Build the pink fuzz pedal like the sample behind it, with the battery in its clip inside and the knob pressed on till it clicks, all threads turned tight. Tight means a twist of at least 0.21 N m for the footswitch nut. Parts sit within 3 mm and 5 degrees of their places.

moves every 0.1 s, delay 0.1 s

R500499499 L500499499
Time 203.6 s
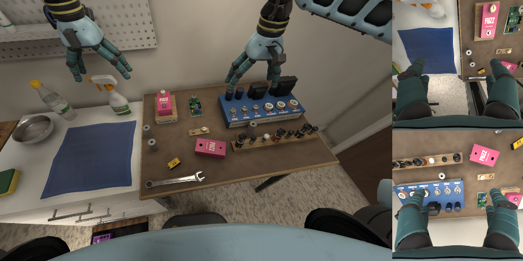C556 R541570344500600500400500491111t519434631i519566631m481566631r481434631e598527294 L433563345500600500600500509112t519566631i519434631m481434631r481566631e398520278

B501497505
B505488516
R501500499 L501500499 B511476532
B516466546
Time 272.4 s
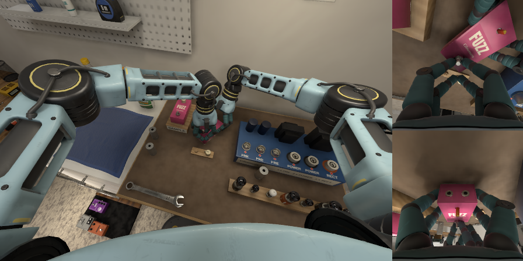C556 R520629348467589468570500429054t519465631i519535631m481535631r481464631e582561306 L507622330501600491599500512006t519513630i519490631m481494631r481506631e441545301

Li500511496m500507497
Lt500494498i500512495m500508496r500491496
Li500513494m500510495r500490495
Lt500493497i500515493m500511494r500489494
L500502499t500492497i500516493m500512494r500488494
L500506499i500517492m500513493r500487493
L500509499t500491496i500518491m500514492r500486492
L499512499t500490496i499517491m500516492r500484492
L499512499500504500500t500490496i500518491m500517491r500483491
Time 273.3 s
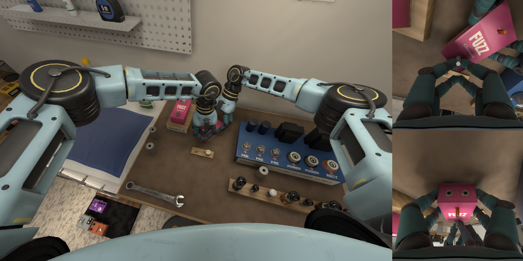C556 R520630348467589468570500429054t519465631i519535631m481535631r481464631e582561306 L507622331501600492599500512000t518510629i519493630m481494630r481505630e442546301

L498512499499510500500t500490496i500519490r500482490
Rt500515498i500476494r500525495 L497512500498518500500i500521490m500519490
L495512500498526500500t500489496i500522489m500520489r500480489
L495512500498531500500t500488495i500523488m500521488r500479488
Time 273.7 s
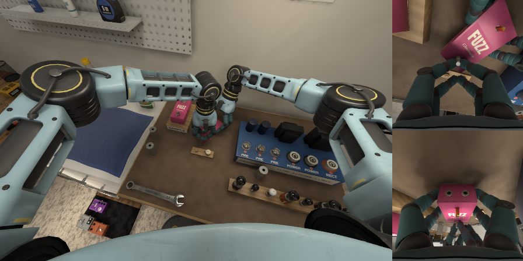C555 R520630349467589469570500428054t519464631i519535631m481534631r481464631e582561307 L506623331499600493600500494001t518509629i519492629m481495630r481505630e442546302

L495512501498533500500i500524488m500522487r500478487
L495512501498534500500t500487494i500525486m500523486r500477486
L495512502498534501500t500486493i500526485m500524485r500476485e505505500
Rt500516498m500475494 L496512502498532501500t500485493i500527484m500525484r500475484
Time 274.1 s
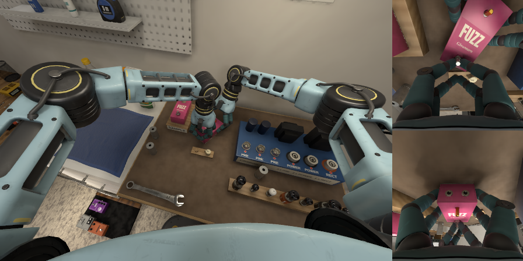C555 R520630349467589469570500428054t519464631i519535631m481534631r481464631e582561307 L505623331497600494592500461001t519509629i519492629m481495630r481505630e441546302

L497511502498528501500i500528484m500526483r500474483
L498511501497521501500t499484492i500529483m500527482r500473482
L499511501t499483492i500530482m500528481r500472481
Lt499482491i500531481m500528480r500471480
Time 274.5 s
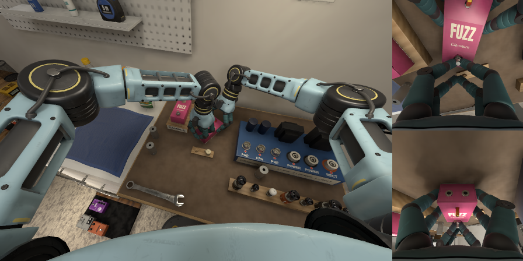C555 R520629349467589469570500428054t519465631i519535631m481534631r481464631e582561307 L504622332495600495577501436001t519510629i519492629m481495630r481505630e441546302

Rt500515498m500476494r500524495 Li500532480m500529479r500470479
Lt499481490i500533478m500530478r500470478
Lt499480489i500534477m500531477r500469476
L500511499498502501500t499479489i500535476m500532476r500468476
L500511500498508501500i500535475m500533475r500467474
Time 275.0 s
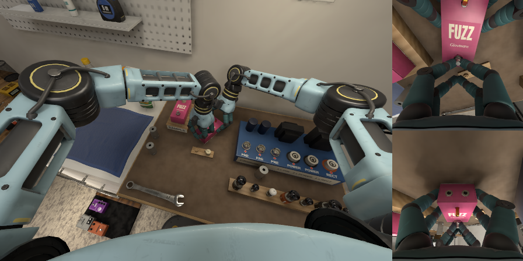C555 R520629349467589469570500428054t519464631i519535631m481534631r481464631e582561307 L504622332495600495575501434001t519510629i519492629m481495630r481505630e441546302

L499511501498515501500t500478488i500536474m500534474r500466474
L498511502498523500500t500477487i500537473m500534473r500466473
L498512503498529500500i500538472m500535472r500465472
L498512503498532501500t499476486i500539470m500536470r500464470
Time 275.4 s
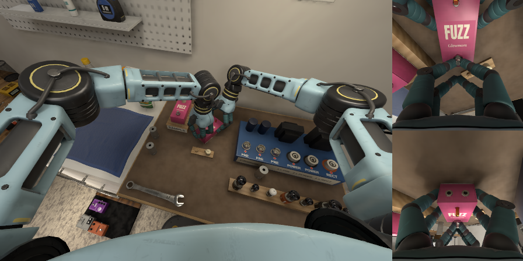C555 R520629349467589469570500428054t519464631i519535631m481534631r481464631e582561307 L503622333494600497556501417001t520510629i519492629m481495630r481505630e441546302

L499511503499533501500
L499512503499530501500t499475485i500540468m500537468r500463468
L500512502498525501500t499474484i500541467m500538467r500462467
L501512501498517501500i500542466m500538466r500462466
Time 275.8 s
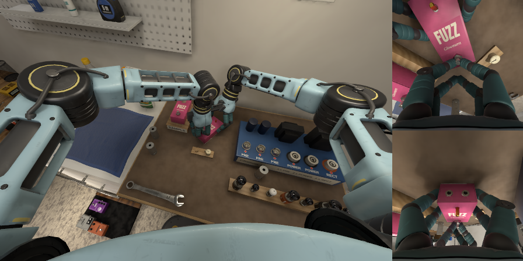C555 R520629349467589469570500428054t519465631i519535631m481534631r481464631e583561307 L502622334493600499529501404002t520510628i519492630m481495630r481505630e441546302

Lt498473483i500542464m500539465r500461464
Lt498472482i500543463m500539463r500460463
L502512499
Lt498471481i500544461m500541461r500459461
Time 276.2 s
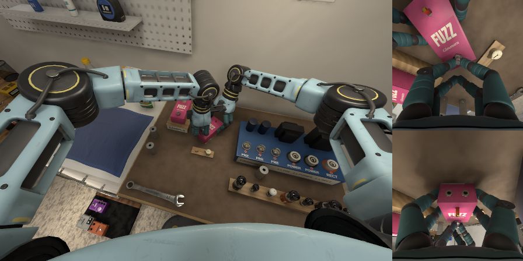C555 R521629349467589469570500428054t519465631i519535631m481534631r481464631e583561307 L502622335493600499523501403002t520510628i519492630m481496629r481504630e441546302

Lt498471480i500545459m500541460r500459459
L502509499t498473483i500541465m500538466r500462465
L502504499t499486493i500524485m500521485r500479485
L502501499t499504501i500499499m500495499r500505499
L502500499t499510502i500488501m500485501r500515501
L502498498t499512503i500486502
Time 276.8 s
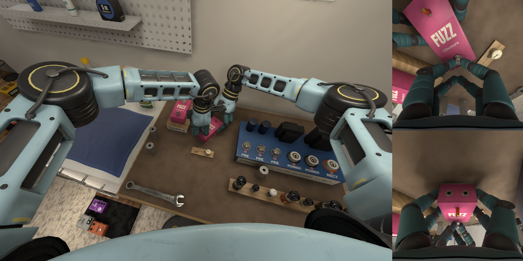C556 R520629348467589468570500429054t519464631i519535631m481535631r481464631e582560306 L502622334493600499522500403007t519513629i519489630m481491629r481509629e441546301

L501496498t499511503i500486502m500489502r500511502
L499493498t499503501i500494501
L499493499i500499500
L499494499t500498499
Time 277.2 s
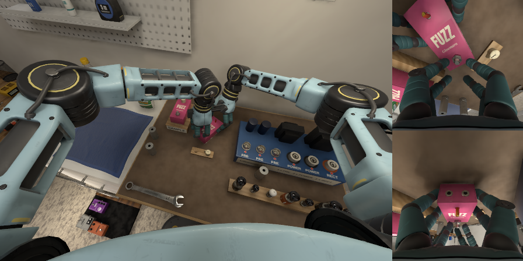C556 R520629348467589468570500429054t519464631i519535631m481535631r481464631e582560306 L502620334492600498522500402027t518522631i519478631m481481631r481519631e441545301

L499496499i500502500
L499497499t500499500
hold
hold
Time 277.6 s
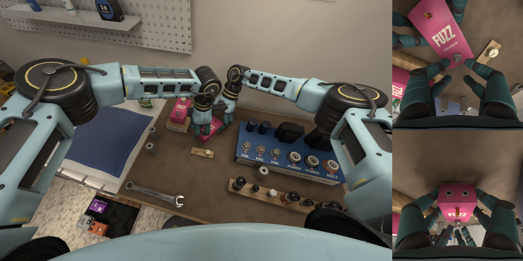C556 R520629348467589468570500429054t519464631i519535631m481535631r481464631e582560306 L502619334492600498521500402024t519520631i519480631m481480631r481520631e441545301

hold
Rt500512499i501482496m501482496r501519497 Lt500503500i500497500m500496500r500504500
Rt500504499i500494499m500494499r500506499
Rt500499500i500501500m500501500r500499500 Lt500503500
Rt500497500i500503500m500503500r500497500
Rt500495500i500505500m500505500r500495500
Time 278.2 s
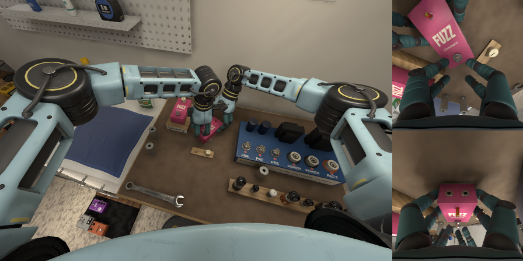C556 R520629348467589468570500429058t519462631i519537631m481537631r481462631e582560306 L502619334492600498522500402030t519523631i519477631m481477631r481523631e441545300

Rt500490500i500511500m500511500r500490500
Rt500492500i500509500m500509500r500492500
Rt500496500i500505500m500506500r500495500
Rm500502500
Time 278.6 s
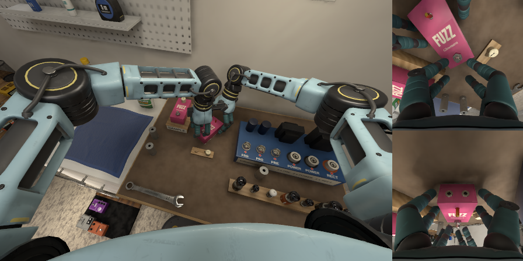C556 R520629348467589468570500429075t519454631i519546631m481546631r481454631e582560306 L502619334492600498522500402031t519524631i519477631m481476631r481523631e441545300

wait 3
R500497499
R500486499
R500474499 L499498498
R499468498 L498487499
R499469498 L495475500500499500500
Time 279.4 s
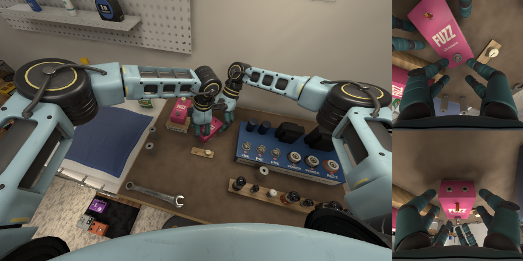C556 R520624348467589468570500429075t519454631i519546631m481546631r481454631e584557305 L502619333492600498521500402031t519524631i519477631m481476631r481523631e440544300

R499479498 L484467505501496499500
L470466510501492498500
R499497499 L458470515501489497500
L450477518501487496500
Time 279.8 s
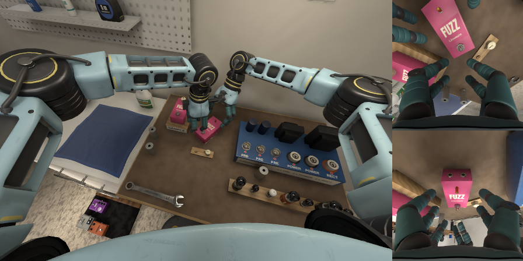C556 R520617348467589468570500429075t519454631i519546631m481546631r481454631e585555305 L494607337494600499529500404031t519524631i519477631m481476631r481524631e431539299

L446489520501486496500e460494491
L446501519501487497500
L454507516501489497500
L465508512501492498500
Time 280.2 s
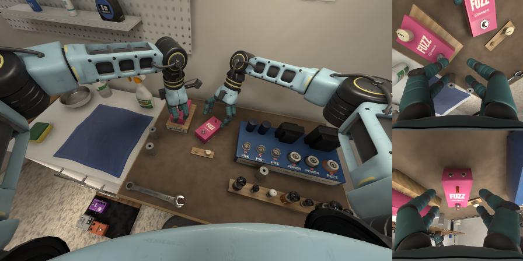C556 R520618348467589468570500429075t519454631i519546631m481546631r481454631e585555305 L478605343499600499542500409031t519524631i519477631m481476631r481524631e418538296

L479505507501495499500
hold
L497500500
hold
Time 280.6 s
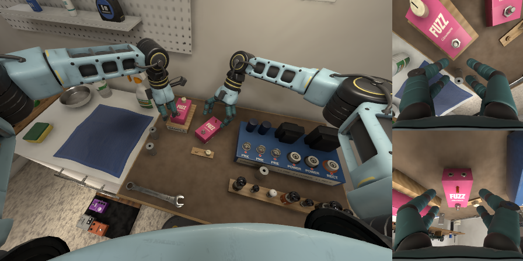C556 R520618348467589468570500429075t519454631i519546631m481546631r481454631e585555305 L471607346500600500547500412031t519524631i519477631m481476631r481524631e415539295

hold
R499490498503486498500t500507500i500494500m500494500r500506500
R498481495506472495500t500513500i500488500m500488500r500512500
R496480487508461494500t500512500i500488500m500488500r500512500
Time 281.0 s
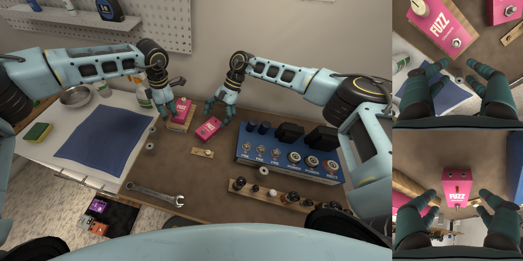C556 R520616347471590467576501435069t519458631i519543631m481544631r481456631e582554306 L471607346500600500547500412031t519524631i519477631m481476631r481524631e415539295

R495486477510456494500t500512500i500488500m500488500r500512500
R494492469511454496500t500512500i500488500m500488500r500512500
R495496464511454498500t500501500i500498500m500498500r500502500
R495499463511455499500t500509498i500486497m500486497r500514497
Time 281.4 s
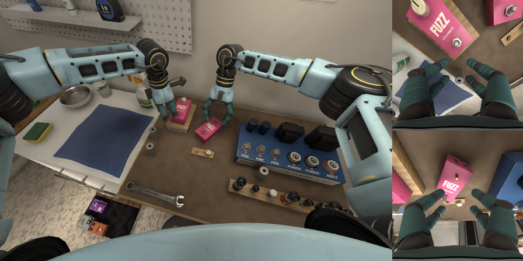C556 R519612338496596471599501489039t519473631i519529631m481529631r481471631e581550307 L471607346500600500547500412031t519524631i519477631m481476631r481524631e415539295

R495501462511455501500t500503500i500495500m500495500r500505500e507490497
R495503463511455502500e510493496
R496505463510455504500t500509498i500486496m500486496r500515496e512495495
R496508463510455506500t500500501i500500501m500500501r500500501
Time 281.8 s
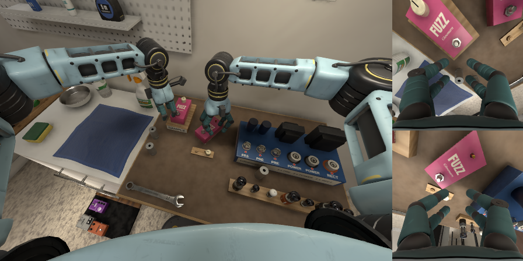C556 R517612326506599486590500543026t519478630i519521630m481521630r481479631e584547306 L471606346500600500547500412031t519524631i519477631m481476631r481524631e415539295

R497510465509455507500t500498501m500502501r500498501
R497510468507459507500i500507502
R497509472505465506500
R498506481503477505500r500498500
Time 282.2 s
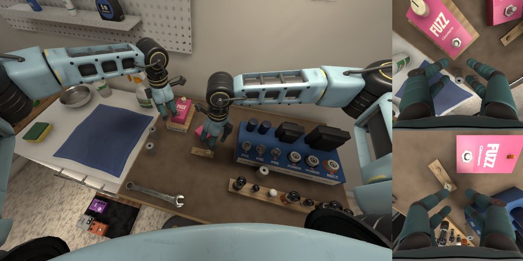C556 R516616316503600498562500578029t519477631i519522631m481522631r481478631e589548304 L471606346500600500547500412031t519524631i519477631m481476631r481524631e415539295

hold
hold
hold
hold
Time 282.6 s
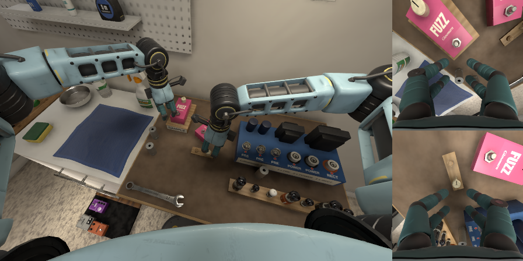C556 R516617313500600500550500587031t519477631i519524631m481523631r481477631e591548303 L471607346500600500547500412031t519524631i519477631m481476631r481524631e415539295

hold
hold
R500511498
R500522497500501499500
R499529497
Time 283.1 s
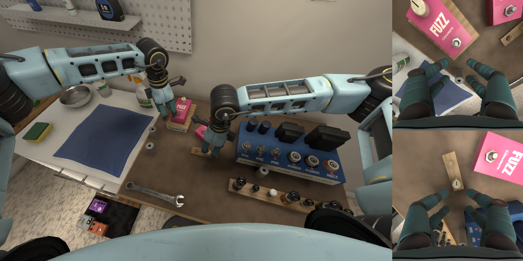C556 R516621313500600500551500586031t519477631i519524631m481523631r481476631e590550303 L471607346500600500547500412031t519524631i519477631m481476631r481524631e415539295

R500530498
R500525498
R500519498
R500511499
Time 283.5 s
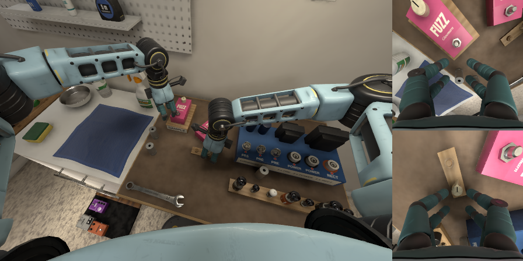C556 R516629312501600500551500586031t519477631i519524631m481523631r481476631e589554304 L471607346500600500547500412031t519524631i519477631m481476631r481524631e415539295

hold
hold
hold
Rt500506500i500495500m500495500r500505500
hold
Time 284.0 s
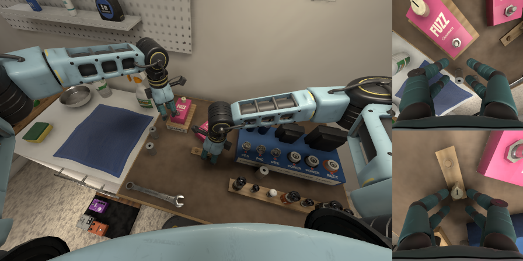C556 R516631313501600500551500586029t519478631i519523631m481522631r481477631e589555304 L471607346500600500547500412031t519524631i519477631m481476631r481524631e415539295

Rt500506500i500495500m500495500r500505500
Rt500505500i500495500m500495500r500505500
Rt500502499i500497499m500497499r500503499
Rt500505498i500492498m500493498r500508498
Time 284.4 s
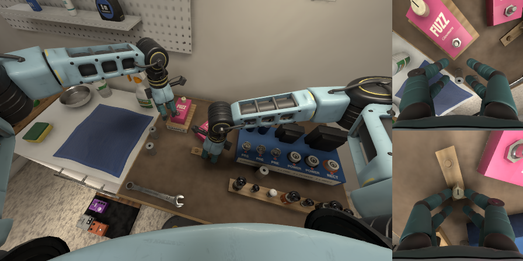C556 R516631313501600500551500586018t519484631i519518631m481516631r481484631e589555304 L471607346500600500547500412031t519524631i519477631m481476631r481524631e415539295

Rt500508497i500488496m500490496r500511496
hold
Rt500508497i500488495m500493497r500507497
R500499499
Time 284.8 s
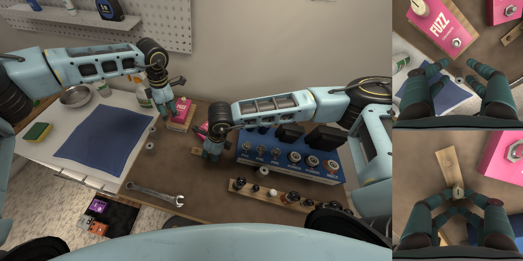C556 R516631313501600500551500586015t519485631i519517631m481508628r481493628e589555304 L471607346500600500547500412031t519524631i519477631m481476631r481524631e415539295

R500496499
R500486500i500488496
R500476501500502500500t500505499i500492498m500502501r500498501
R499470506500513500500t500503499i500494498m500504502r500496502
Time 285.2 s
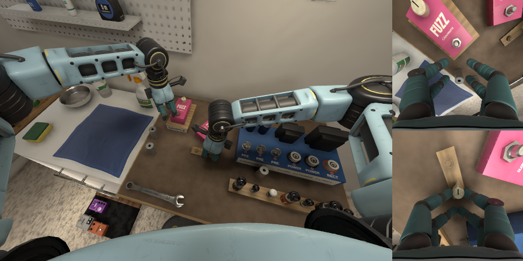C556 R516627313500600500551500586016t519485631i519517631m481507627r481493628e589553304 L471607346500600500547500412031t519524631i519477631m481476631r481524631e415539295

R499471511500526500500
R499474516500537500500t500505499i500492498m500501501r500499501e499489501
R500476519500543500500m500499500r500501500e497490501
R500477520500545500500t500506498i500490497m500497499r500503499e498490501
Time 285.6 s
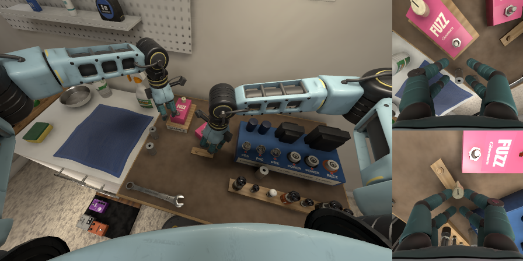C556 R516618318500600499580500560016t519485631i519517631m481510629r481490629e589550304 L471607346500600500547500412031t519524631i519477631m481476631r481524631e415539295

R500479521500546500500t500507497i500488496m500496498r500503498e496491502 Le501500500
R499483523500546500500r500503498
R499489525500546500500m500497499r500503499
R499495527501546500500t500508498i500486495m500497499r500503499
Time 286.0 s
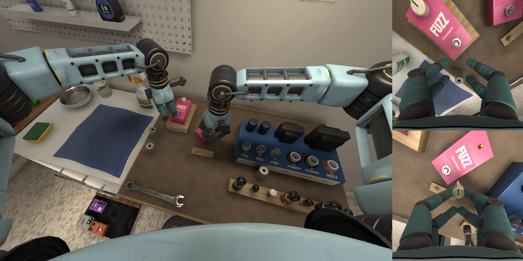C556 R516611327500600499600500502015t519485631i519517631m481507628r481493628e588547304 L471607346500600500547500412031t519524631i519477631m481476631r481524631e415538295

R499500529501546500500
R499504529501546500500m500497499
R499506529500545500500i500487495
R499506526500542500500t500506498i500490496m500501500r500499500
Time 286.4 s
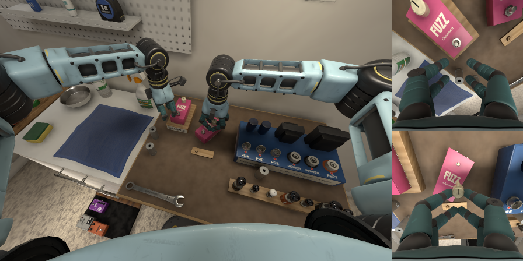C556 R515612337499600499589500455015t519485631i519517631m481507628r481493628e585548306 L471607346500600500547500412031t519524631i519477631m481476631r481524631e415538295

R499506522501536499500t500504498i500492497m500503501r500497501
R500504513501524499500t500503499i500494498m500504502r500496502
hold
Rt500506498i500491497m500499500r500501500
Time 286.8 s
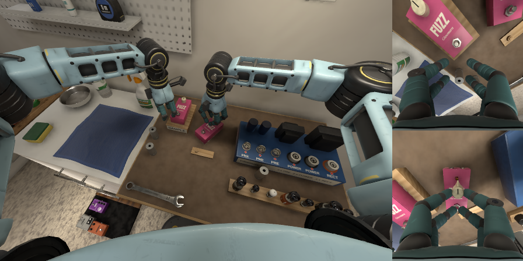C556 R515614342500600499569500428016t519484631i519517631m481510629r481490629e582549307 L471607346500600500547500412031t519524631i519477631m481476631r481524631e415538295

R500499500t500505499i500493498m500500499r500500499
Rt500504499i500495498m500502500r500499500
Rt500503499
Rr500498501
Ri500494498
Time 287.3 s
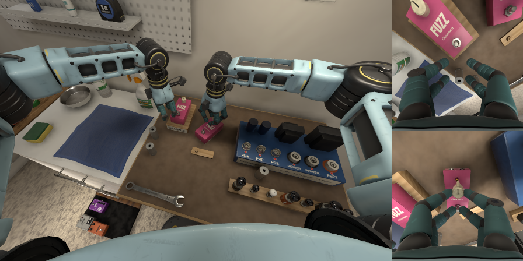C556 R515614343500600500569500428016t519485631i519517631m481511629r481489629e582549307 L471607346500600500547500412031t519524631i519477631m481476631r481524631e415538295

Rt500504498m500499500r500499500
Ri500493498r500501500
hold
Rt500504499r500501500
R502501501
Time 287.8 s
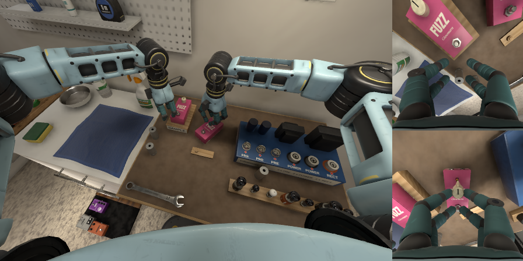C556 R515614343500600500569500428016t519485631i519517631m481510629r481490629e582549307 L471607346500600500547500412031t519524631i519477631m481476631r481524631e415538295

R506504505
R507508507
R505511505
R502512502
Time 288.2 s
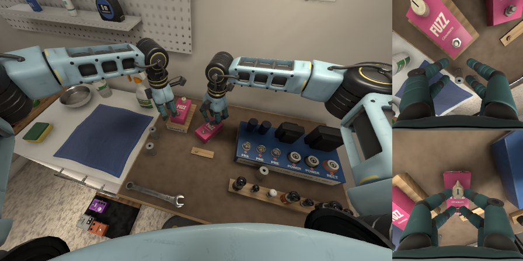C556 R517616345500600500569500428016t519485631i519517631m481510629r481490629e582550307 L471607346500600500547500412031t519524631i519477631m481476631r481524631e415538295

R500511499
R500509498
R500507499
R500506499
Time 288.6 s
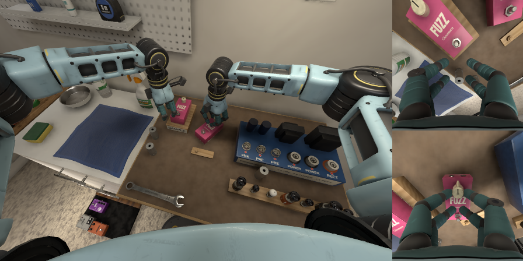C556 R517620345500600500569500428016t519485631i519517631m481510629r481490629e582552307 L471607346500600500547500412031t519524631i519477631m481476631r481524631e415538295

R500506499
R500504499
R500502499500501501500
hold
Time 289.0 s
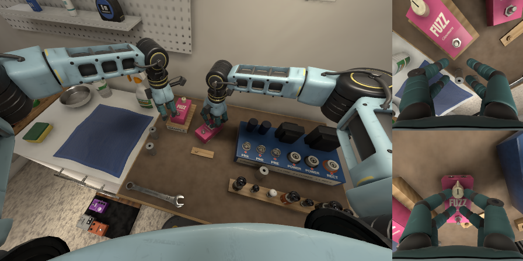C556 R517622345500600500569500428016t519485631i519517631m481510629r481490629e582552307 L471607346500600500547500412031t519524631i519477631m481476631r481524631e415538295

hold
hold
Rt500502499i500497499
Rt500499500i500501500
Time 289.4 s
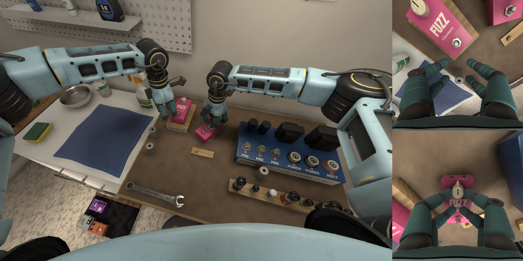C556 R517622345499600500569500427016t519484631i519517631m481510629r481490629e582553307 L471607346500600500547500412031t519524631i519477631m481476631r481524631e415538295

Rt500498500i500502500m500502500r500498500
Rt500496500i500504500m500505500r500495500
Rt500494500i500506500m500508501r500491501
Rt500496500i500504500m500508501r500492501
Ri500501500m500507501r500493501
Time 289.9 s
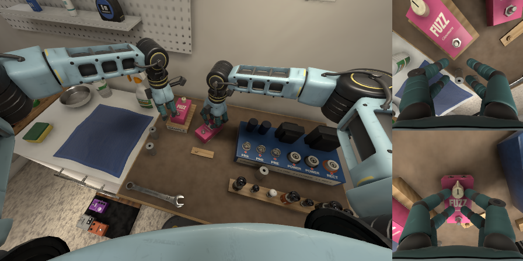C556 R517622345499600500569500427027t519479631i519522631m481516630r481484630e582553307 L471607346500600500547500412031t519524631i519477631m481476631r481524631e415538295

Rm500505501
R500496499
R500491499
R501486499
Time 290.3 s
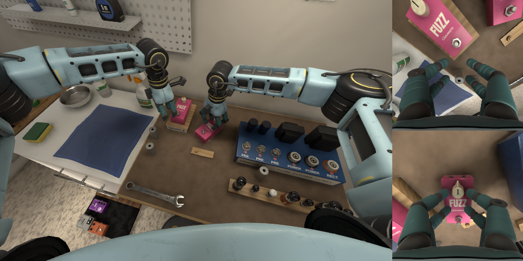C556 R517621345499600500569500427028t519478631i519522631m481521631r481479631e582552307 L471607346500600500547500412031t519524631i519477631m481476631r481524631e415538295

R502484499
R502486499
hold
hold
